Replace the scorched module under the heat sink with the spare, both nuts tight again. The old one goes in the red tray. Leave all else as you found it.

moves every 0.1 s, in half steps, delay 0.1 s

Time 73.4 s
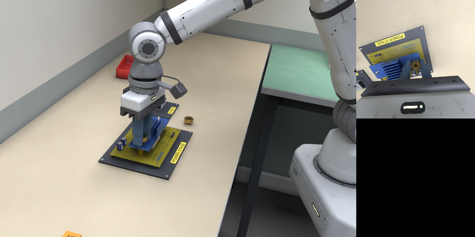C528 R490618448500600500463500407024e573519461

R500498502500452500500
R500500500
hold
hold
R500490500500512500500
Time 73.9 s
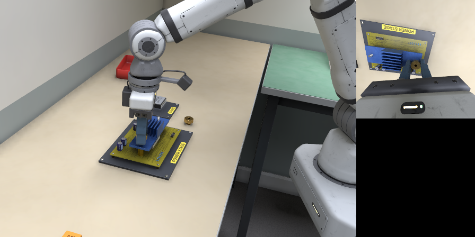C528 R490618448500600500495500400024e573519461

R502480500500524500500
R504474492500544500500
R505476484500562500500
R508488470502582500500
R510502457502594500500
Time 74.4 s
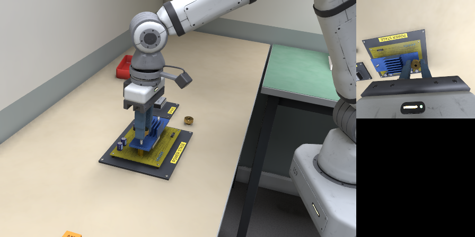C528 R491613446500600500457500410024e575518461

R511510449502600500500
R513512451500602500500
R515510451500604500500
R513510451500604500500
R513512451500604500500
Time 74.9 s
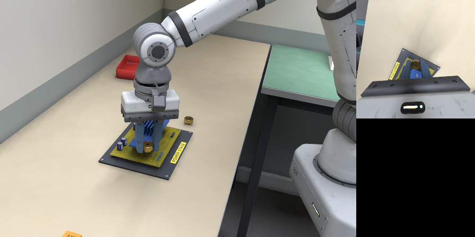C528 R495615433500600500402500481024e576518456

R514512453500604500500
R512518455500602500500
R510528461500598498500
R507544474500584498500
R503554488500564500500
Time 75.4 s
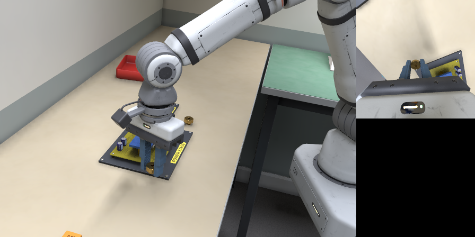C528 R498621421500600500426500567024e575520451

R502548498500542500500
R502534502500526500500
R500520502500514500500
R500512500
R500506500
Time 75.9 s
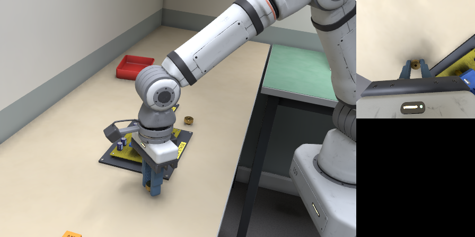C528 R498631420500600499448501586024e571523449

hold
hold
R500504500502500500510
R500504500502500500509
hold
R500502500
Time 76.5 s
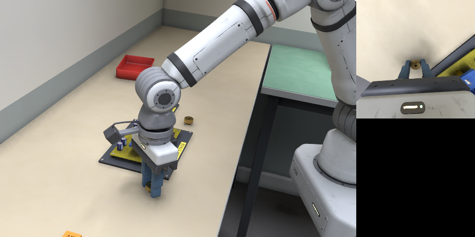C528 R498632420500600500449500586032e571523448

R502492500
R500482500
R500462500498502500500
R500438502498504502500
R499422514498512504500
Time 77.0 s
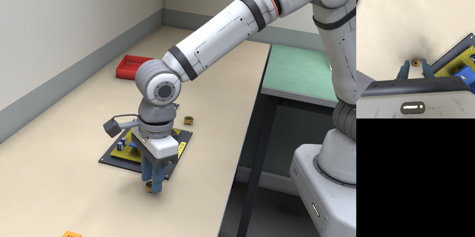C528 R498626420500600500449500586033e572522449

R496420532498522508500
R493432554497534514500
R492454579495544522500
R491472595493552526530
R489482603495554528500
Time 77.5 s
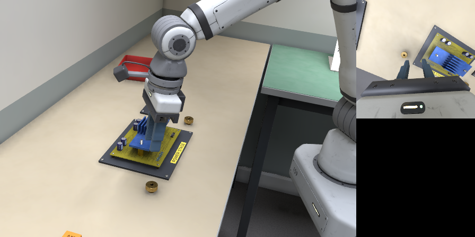C528 R496609434486599498476499597033e584514457

R489486601500554530500
R491488599501552528500
R492490587501544524500
R493496566503532518500
R496506540503520512500
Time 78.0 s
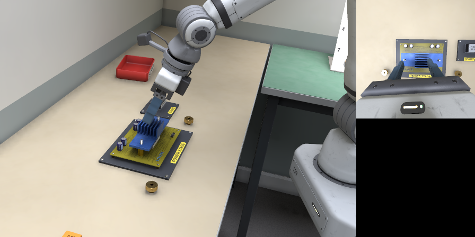C528 R494606459464593508522500598063e596508466

R499520518502510506500
R498522506
R500518500
R500508500
hold
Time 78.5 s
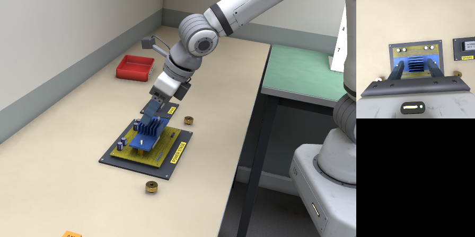C528 R494610463461591511528500596063e596508466

hold
R500510500
R500520500
R500532500
R500538500
R500530500
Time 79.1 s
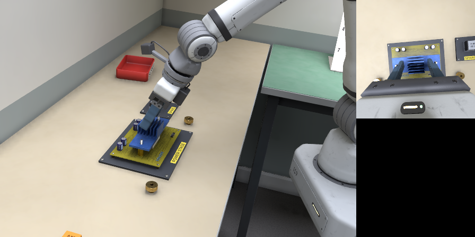C528 R493614463461591511528500596063e593509466

R500518500
R500506500
R500502500
hold
R500500500500500500460
R500500500500500500460
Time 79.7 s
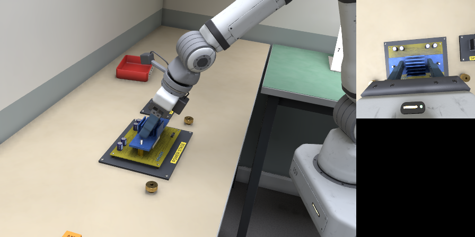C528 R493619463461591511528500596063e591510466

R500500500500500500460
R500500500500500500460
R502500500500500500460
R500500500500500500490
R500500500500500500490
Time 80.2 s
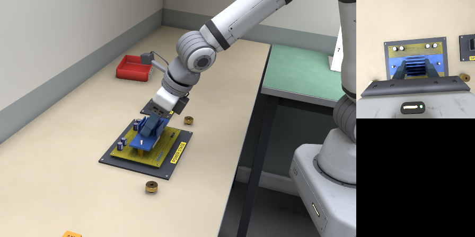C528 R493619463460591511528500596047e591510466

R500500500500500500490
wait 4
R500486500
R502472500
R506462498
R518462495
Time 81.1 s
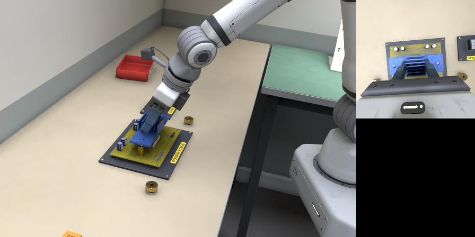C528 R494615463460591512528500596048e592509466

R543478488
R569496480
R591510473
R601512471
R599518471
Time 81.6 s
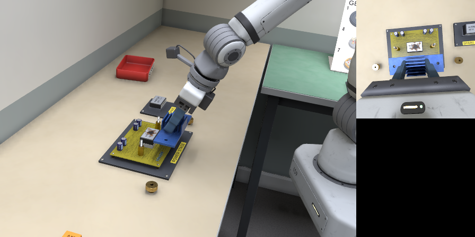C528 R510613458460591512528500596047e605506466

R585526476
R555542483
R528556493
R510556497
R504544500
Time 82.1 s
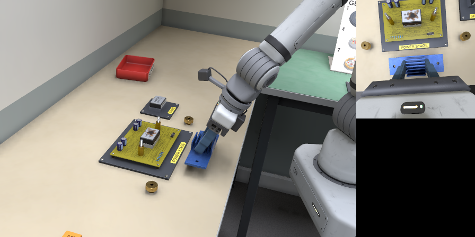C528 R526624454461591511528500596047e613504466

R502528500
R500516500
R500506500
hold
hold
R500502500500500500510
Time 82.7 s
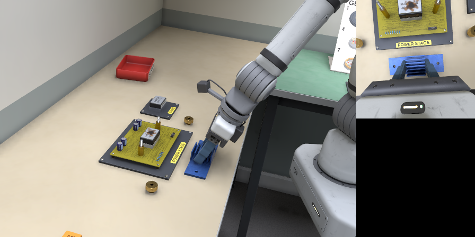C528 R526629453461591511528500596047e607505464

R500502500500500500509
hold
R500502502
R500496502
R500486502
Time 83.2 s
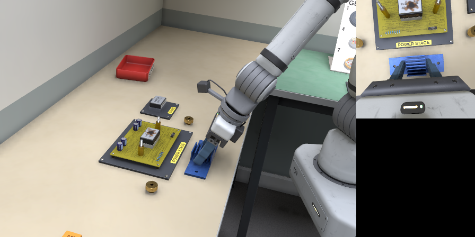C528 R526629453461591511528500596056e607505464

R496464502
R494440500
R478432505
R457440512500500502500
R431458520
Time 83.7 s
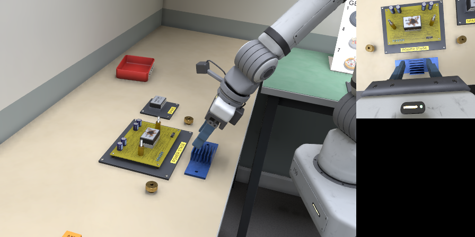C528 R523617455460591511528500596056e614504467

R415474524502500502500
R407486527502500502509
R407490527
R423496522500500504500
R445504517
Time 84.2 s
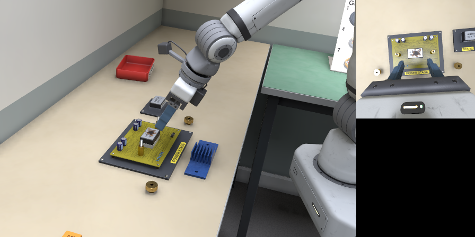C528 R500611461459591512528500596066e602506466

R468514510
R486526505
R496526500
R500518500
R502508500
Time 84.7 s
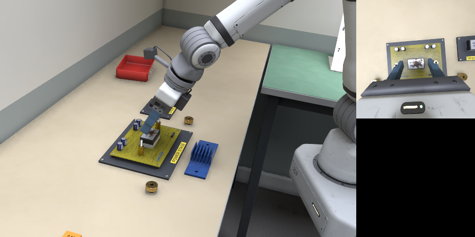C528 R494616463458590512528500596065e593509466

hold
R500500500
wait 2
R500506500
R500516500
R500526500
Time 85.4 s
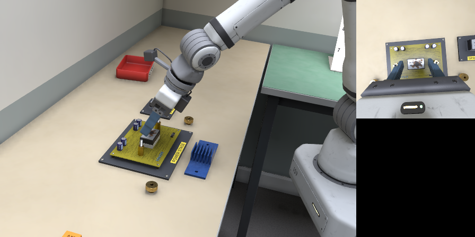C528 R494617463458590512528500596065e593509466

R502530500
R502522500
R500512500
R500506500
hold
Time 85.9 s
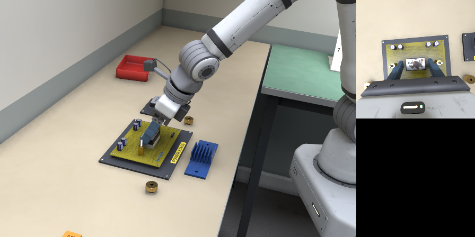C528 R494623463458590512528500596065e589511465

hold
R500498500500502500460
R500498500500502500460
R500500500500500500460
R502500500500500500460
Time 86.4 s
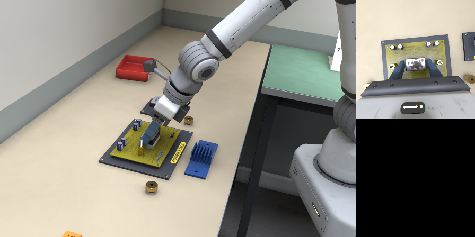C528 R494623463458590512529500596054e589511465

R502500500500500500490
R500500500500500500490
R500500500500500500490
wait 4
R500488500
R502474500
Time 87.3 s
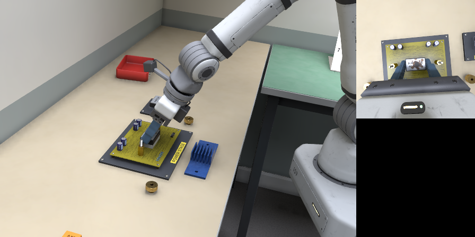C528 R494623463458590512529500596053e589511465

R502452500
R498440506
R495450526
R491468553
R486486579
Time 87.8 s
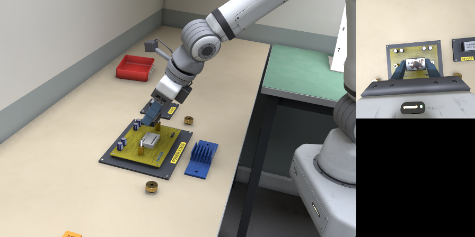C528 R494612467458590512529500596053e595508467

R483496597
R482500607
R482500609502502502500
R482500609
R482500609
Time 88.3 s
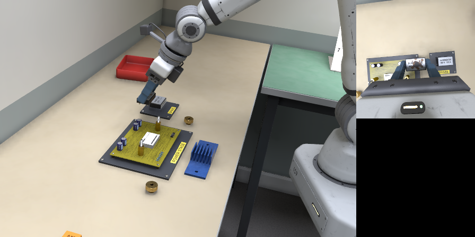C528 R489611493458590513529500596053e593509474

R482502611500502502500
R482500609
R482500609
R482500609
R482500609502502502500
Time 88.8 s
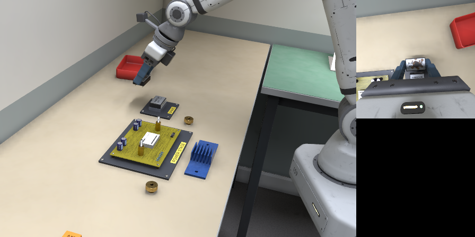C528 R484611523457589513530500595053e586513485

R482500609
R482502609
R482502609500500502500
R482500609
R482498609500502502500
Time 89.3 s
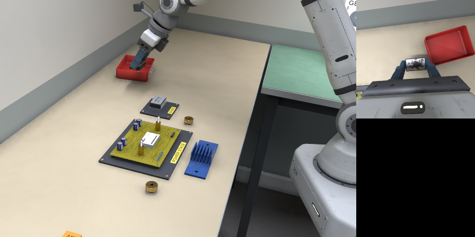C528 R479611553456589514530500595053e578521499

R482500609
R481502605502502502500
R485502589
R490506569
R494516540
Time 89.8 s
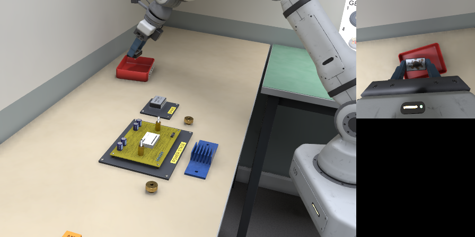C528 R474612579456589515532500595053e571533514

R497528516
R498524502
R500512500
R502504500
hold
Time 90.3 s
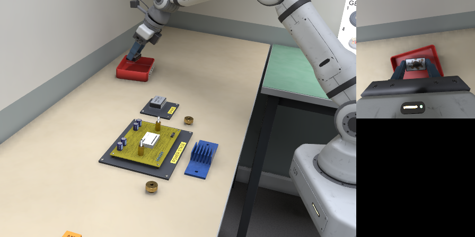C528 R474617583456588515532500595053e569537518

hold
hold
R500508500
R500520500
R500536498
R500544498
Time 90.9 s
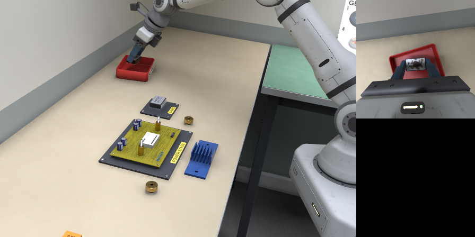C528 R474620583456588515532500595053e568538518

R500538500
R500524500
R502514500
R502510500
hold
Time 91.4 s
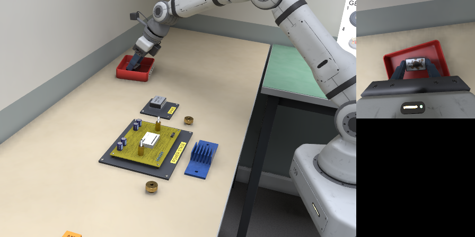C528 R474627583455588515532499595053e567540520

hold
R500506500
R500504500498500500510
R500502500498500500509
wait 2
R502496500
